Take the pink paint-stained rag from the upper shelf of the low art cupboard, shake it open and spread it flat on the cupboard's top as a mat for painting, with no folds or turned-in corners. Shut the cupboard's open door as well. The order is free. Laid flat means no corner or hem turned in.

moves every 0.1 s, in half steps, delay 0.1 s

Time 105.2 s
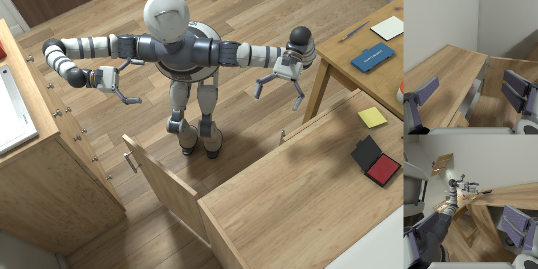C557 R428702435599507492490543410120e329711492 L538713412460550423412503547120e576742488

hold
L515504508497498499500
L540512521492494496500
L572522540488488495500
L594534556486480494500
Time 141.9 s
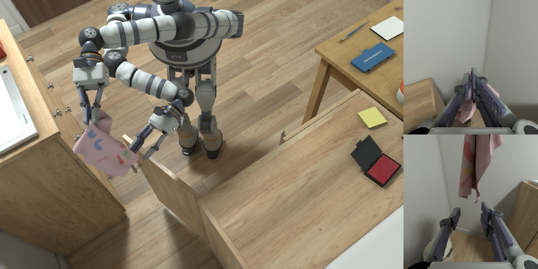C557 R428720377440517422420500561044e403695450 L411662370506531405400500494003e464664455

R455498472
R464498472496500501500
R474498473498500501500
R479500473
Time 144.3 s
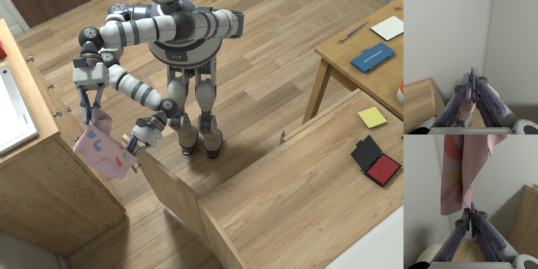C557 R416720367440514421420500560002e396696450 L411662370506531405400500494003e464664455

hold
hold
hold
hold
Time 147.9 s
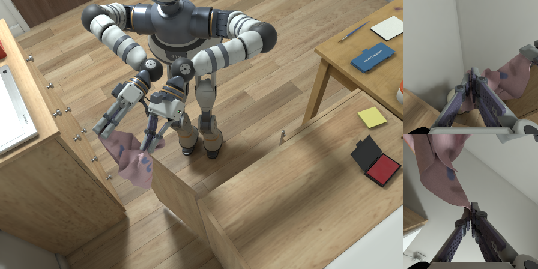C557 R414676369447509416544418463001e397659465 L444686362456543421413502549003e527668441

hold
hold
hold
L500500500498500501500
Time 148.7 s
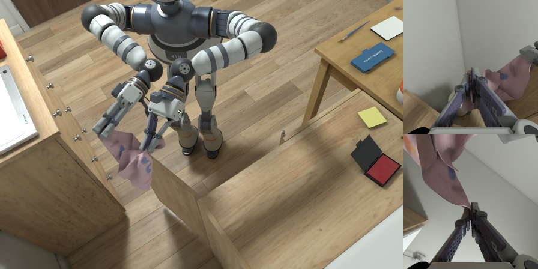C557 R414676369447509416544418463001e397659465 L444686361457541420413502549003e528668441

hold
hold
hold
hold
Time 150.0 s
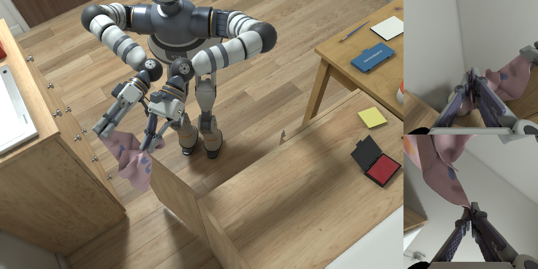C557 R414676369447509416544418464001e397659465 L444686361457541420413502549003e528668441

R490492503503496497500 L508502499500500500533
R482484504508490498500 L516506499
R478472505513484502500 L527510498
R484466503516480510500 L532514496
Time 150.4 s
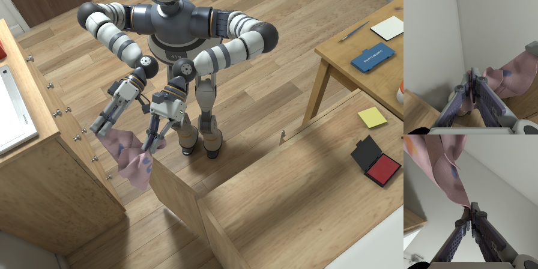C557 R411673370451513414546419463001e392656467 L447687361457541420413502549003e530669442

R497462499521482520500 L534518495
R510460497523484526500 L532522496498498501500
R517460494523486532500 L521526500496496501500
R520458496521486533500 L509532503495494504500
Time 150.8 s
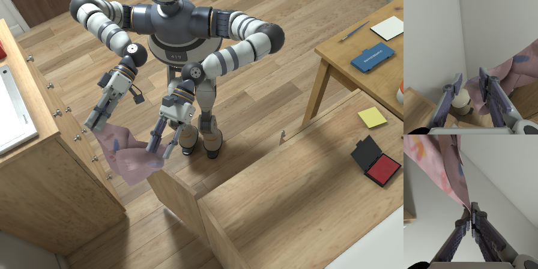C557 R411667370458518411559431458001e389653470 L452690360457541419412503548036e534671443

R518458496521486533500 L497536505495492504500
R518460496521488531500 L492536507493490504500
R515468495517490526500 L488530508493492504500
R511476496513492521500 L489522506
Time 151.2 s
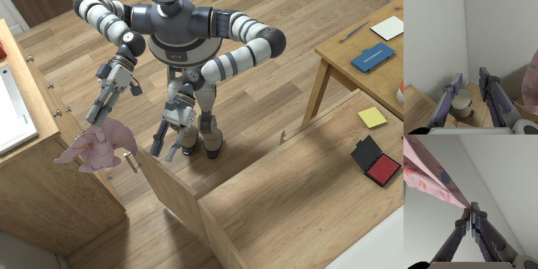C557 R415660369461523411575451455001e393651472 L452697362460536416410502543036e535674441

R506486498508494512500 L492512502498498501500
L499506503
R500500500 L505504515
L514508531
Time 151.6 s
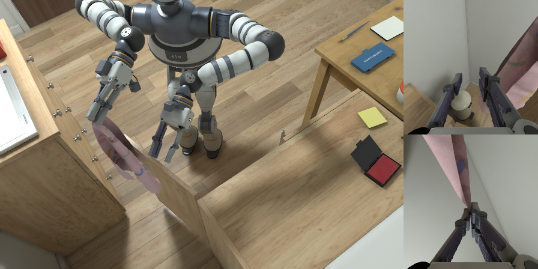C557 R416657369463524410579458456001e395651472 L451699363461535415409502542036e535676440

L521514558
L521522579498498501500
L500534590496496501500
L473542586494496502500
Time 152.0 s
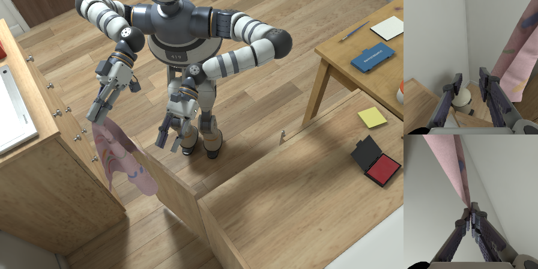C557 R416657369463524410579458456001e395651472 L455702374462534414409502541036e540677443

L449552582494494502500
L435554580493494504500
L429556580491492505500
L429556580490492503500
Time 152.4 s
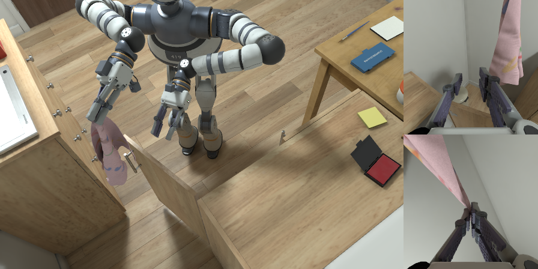C557 R416657369462524411579458455001e395651472 L444712391465528411407502537036e530680437

L432556577490492503500
L435552573492494502500
L450542558495496504500
L465528541496496501500
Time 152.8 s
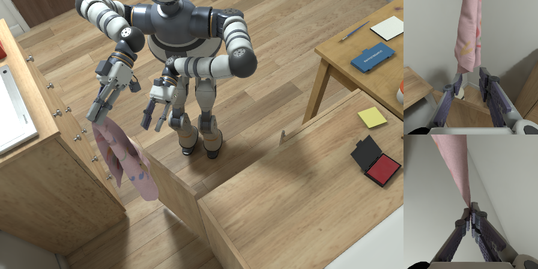C557 R416657369462524411579458455001e395651472 L434721404468523408406502533036e513684431

L481516521
hold
L501502502500500500500
hold
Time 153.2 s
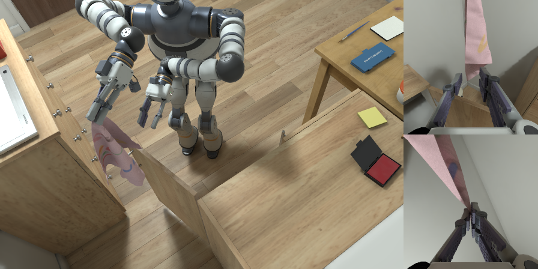C557 R416657369463524410579458456001e395651472 L430724408469521407405502532036e503687430

L500500500
hold
hold
hold
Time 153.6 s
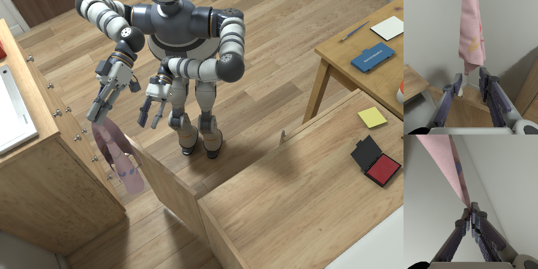C557 R416657369463524410579458456001e395651472 L430724408469521407405502532036e503687430

hold
hold
hold
hold
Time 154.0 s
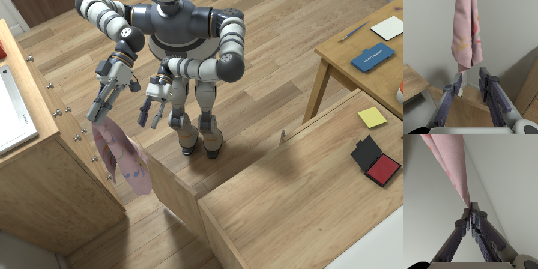C557 R416657369463524410579458456001e395651472 L430724408469521407405502532036e503687430

hold
hold
hold
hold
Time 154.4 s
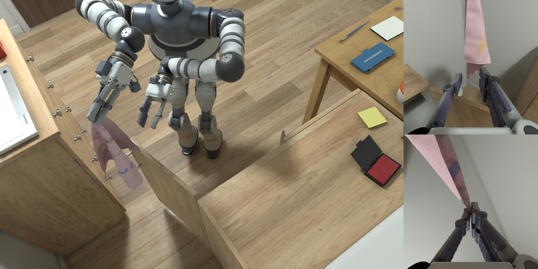C557 R416657369463524410579458456001e395651472 L430724408469521407405502532036e503687430

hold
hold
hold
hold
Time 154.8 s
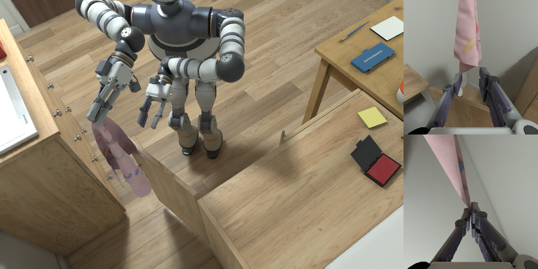C557 R416657369463524410579458456001e395651472 L430724408469521407405502532036e503687430

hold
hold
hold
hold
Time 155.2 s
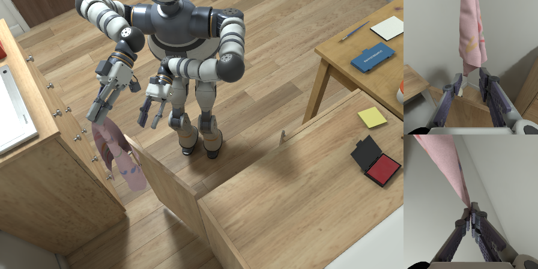C557 R416657369463524410579458456001e395651472 L430724408469521407405502532036e503687430

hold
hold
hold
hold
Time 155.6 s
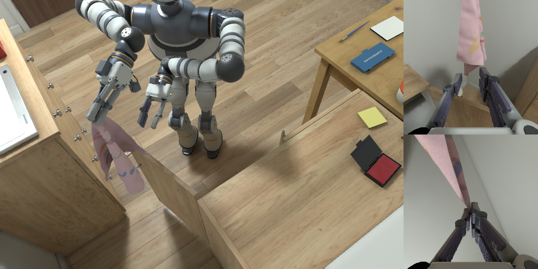C557 R416657369463524410579458456001e395651472 L430724408469521407405502532036e503687430

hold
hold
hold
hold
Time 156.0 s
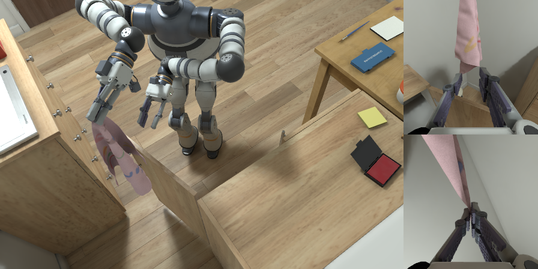C557 R416657369463524410579458456001e395651472 L430724408469521407405502532036e503687430

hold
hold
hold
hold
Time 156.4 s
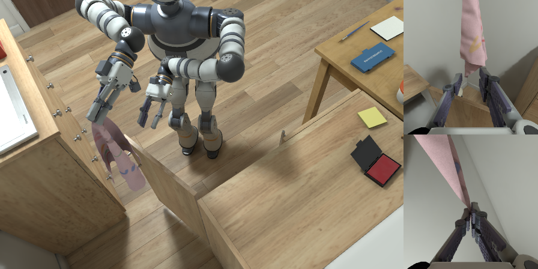C557 R416657369463524410579458456001e395651472 L430724408469521407405502532036e503687430

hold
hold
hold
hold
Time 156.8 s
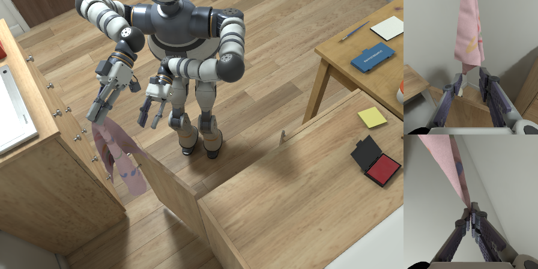C557 R416657369463524410579458456001e395651472 L430724408469521407405502532036e503687430

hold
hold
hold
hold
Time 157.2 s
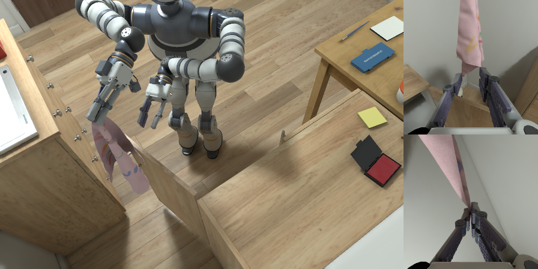C557 R416657369463524410579458456001e395651472 L430724408469521407405502532036e503687430

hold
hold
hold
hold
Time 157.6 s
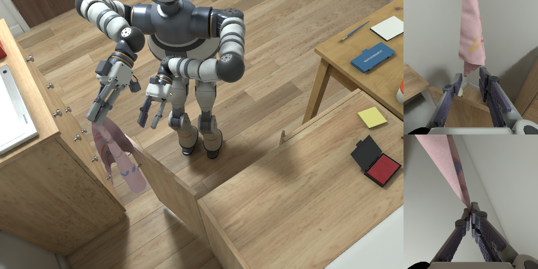C557 R416657369463524410579458456001e395651472 L430724408469521407405502532036e503687430

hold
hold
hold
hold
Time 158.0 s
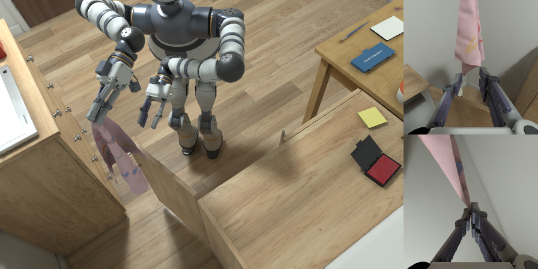C557 R416657369463524410579458456001e395651472 L430724408469521407405502532036e503687430

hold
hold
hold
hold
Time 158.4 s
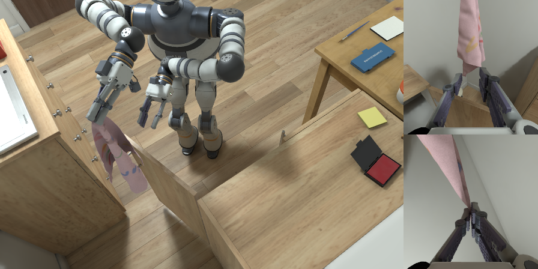C557 R416657369463524410579458456001e395651472 L430724408469521407405502532036e503687430

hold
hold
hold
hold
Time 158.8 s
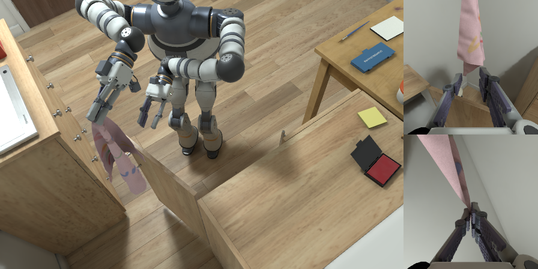C557 R416657369463524410579458456001e395651472 L430724408469521407405502532036e503687430

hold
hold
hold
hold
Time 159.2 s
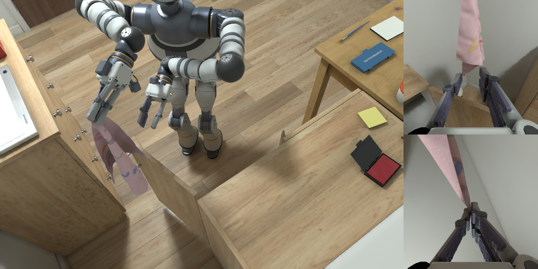C557 R416657369463524410579458456001e395651472 L430724408469521407405502532036e503687430

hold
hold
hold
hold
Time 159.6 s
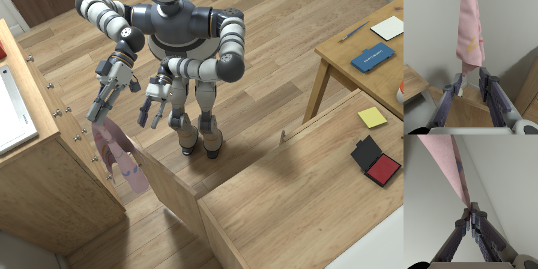C557 R416657369463524410579458456001e395651472 L430724408469521407405502532036e503687430

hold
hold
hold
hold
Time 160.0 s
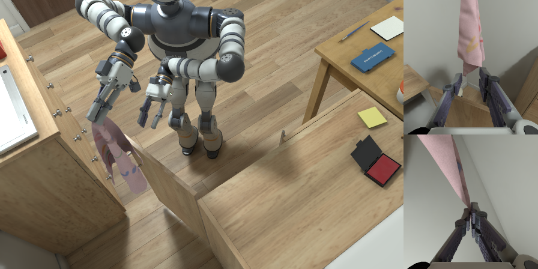C557 R416657369463524410579458456001e395651472 L430724408469521407405502532036e503687430

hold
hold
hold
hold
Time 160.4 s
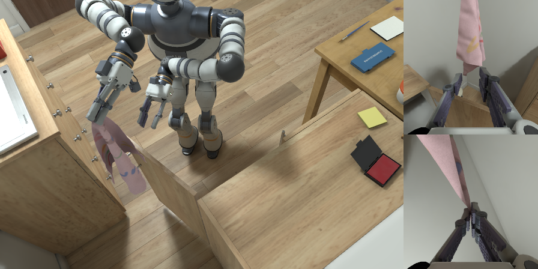C557 R416657369463524410579458456001e395651472 L430724408469521407405502532036e503687430

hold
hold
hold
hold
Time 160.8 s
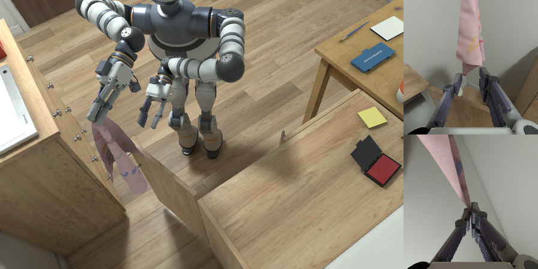C557 R416657369463524410579458456001e395651472 L430724408469521407405502532036e503687430

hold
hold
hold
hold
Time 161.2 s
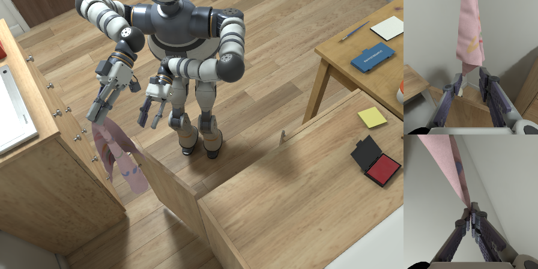C557 R416657369463524410579458456001e395651472 L430724408469521407405502532036e503687430

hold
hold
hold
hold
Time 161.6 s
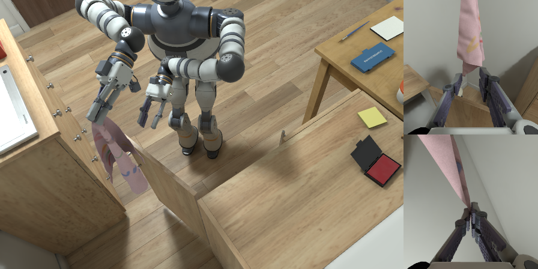C557 R416657369463524410579458456001e395651472 L430724408469521407405502532036e503687430

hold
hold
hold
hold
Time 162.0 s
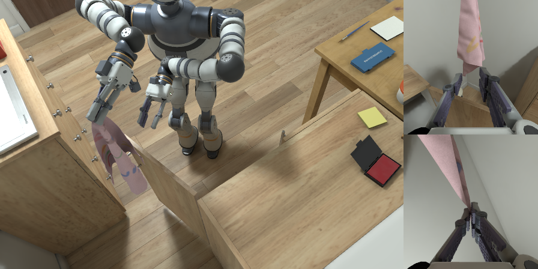C557 R416657369463524410579458456001e395651472 L430724408469521407405502532036e503687430

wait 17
R500500500500498500500 L501500497500502500500
R498500501502494499500 L501500496500506500500
R496498499501486497500 L501500491498510501500
R491498499502478493500 L502498487499514503500
R491500499503470491500 L503498482499518503500
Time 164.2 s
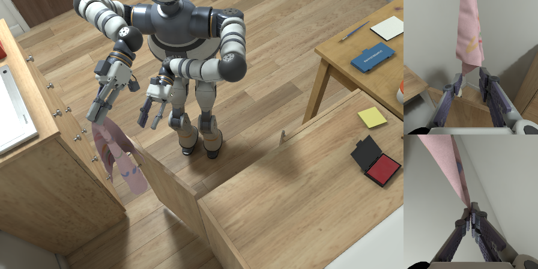C557 R416657368468525409581458460001e390650473 L431724407465520409407502536036e507687430

R491500499503468491500 L502498480499522503500
R491498499503466491500 L503498478498524501500
R489498497503466491500 L503498476499526503500
R489498499503466491500 L504498473499528503500
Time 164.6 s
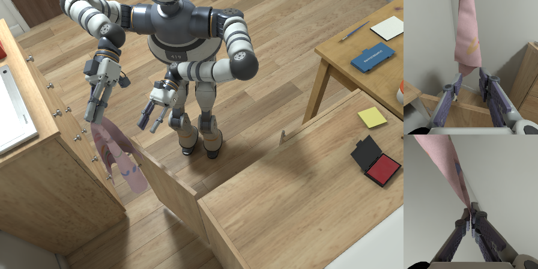C557 R414657368486528405585454474001e380651475 L431723403454519413412501547036e515686431

R489498499503466491500 L503498476499530503500
R491498499503466491500 L505498475499528503500
R489498499503466491500 L503498476499528503500
R489498499503466491500 L504498473499528503500
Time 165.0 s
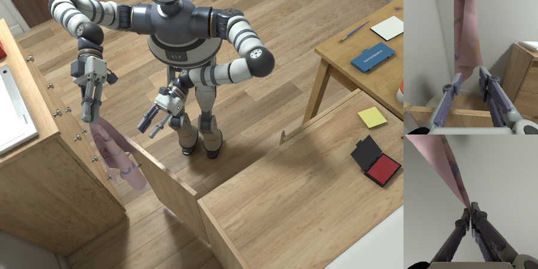C557 R412657368508530405585449491001e369654476 L431723399439518423421500562036e528687434

R489498499503464489500 L504498473499530503500
R489498499503464489500 L505498475499528503500
R489498499501466491500 L505500475499528503500
R489498499501466491500 L503498478497526503500
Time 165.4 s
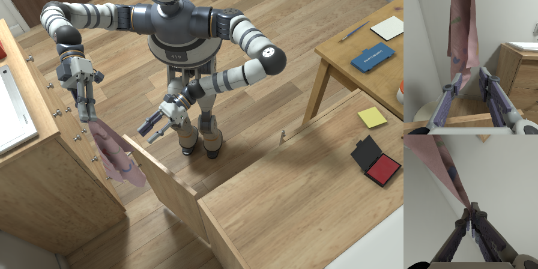C557 R410656368531531410582443509001e360661475 L432723394426516435434499575036e537690437

R489498499501466491500 L504498480497524503500
R490498501501468491500 L503498482498520501500
R492498501501472491500 L503500484500516500500
R496498501500478494500 L503498489498512501500
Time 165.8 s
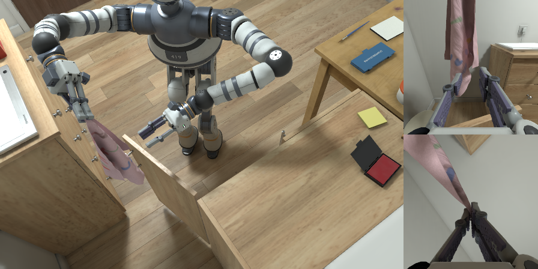C557 R408656368551529419575438525001e357670471 L432723390417514447446500584036e542695439

R498500501501486496500 L504502492500508500500
L503500495500504500500
hold
hold
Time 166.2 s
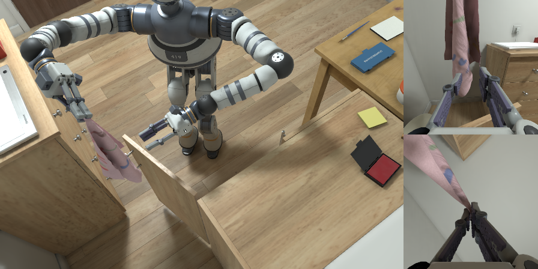C557 R407655369560528425569436532001e358673469 L433722388413515452452500588036e544697440

L500500500
hold
hold
hold
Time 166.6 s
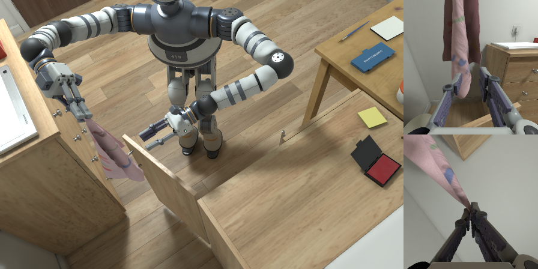C557 R407655368560528425570436532001e358673468 L433722388413514452452500588036e544697440

hold
hold
hold
hold
